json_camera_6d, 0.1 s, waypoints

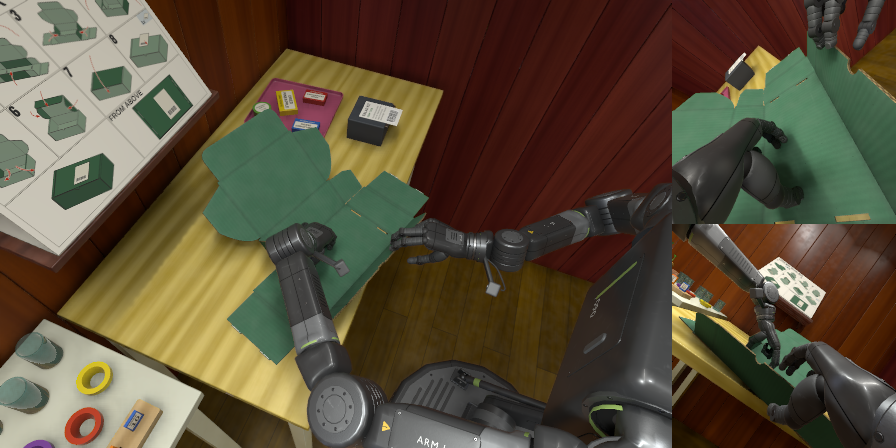R 155 66 925, -71 29 64, -67 -56 -49, 52, tips 15 14 124, 23 80 125, 6 80 126, -10 40 66, -21 39 60. L -40 81 969, -7 56 83, -44 72 -53, 68, tips 15 -4 124, 23 -88 125, 6 -86 125, -10 -41 64, -21 -40 58. Base. Camera 852, 4 -58 -81
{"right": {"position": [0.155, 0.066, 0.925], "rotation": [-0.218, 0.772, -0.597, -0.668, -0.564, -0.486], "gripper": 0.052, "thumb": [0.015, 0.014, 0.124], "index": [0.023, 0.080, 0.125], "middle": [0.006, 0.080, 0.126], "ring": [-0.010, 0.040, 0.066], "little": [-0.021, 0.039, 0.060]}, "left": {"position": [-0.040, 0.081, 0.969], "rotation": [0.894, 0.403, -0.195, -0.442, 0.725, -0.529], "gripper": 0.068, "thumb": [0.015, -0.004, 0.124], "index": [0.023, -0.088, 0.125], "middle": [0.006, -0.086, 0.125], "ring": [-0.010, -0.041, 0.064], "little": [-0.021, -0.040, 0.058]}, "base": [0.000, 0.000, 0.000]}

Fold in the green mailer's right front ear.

{"right": {"position": [0.181, 0.036, 0.950], "rotation": [-0.096, 0.740, -0.666, -0.705, -0.523, -0.479], "gripper": 0.065, "thumb": [0.015, 0.007, 0.124], "index": [0.023, 0.086, 0.125], "middle": [0.006, 0.086, 0.125], "ring": [-0.010, 0.040, 0.066], "little": [-0.021, 0.039, 0.060]}, "left": {"position": [-0.039, 0.092, 0.978], "rotation": [0.893, 0.402, -0.202, -0.446, 0.727, -0.522], "gripper": 0.053, "thumb": [0.015, -0.008, 0.125], "index": [0.024, -0.086, 0.125], "middle": [0.006, -0.086, 0.125], "ring": [-0.010, -0.041, 0.064], "little": [-0.021, -0.040, 0.058]}, "base": [0.000, 0.000, 0.000]}
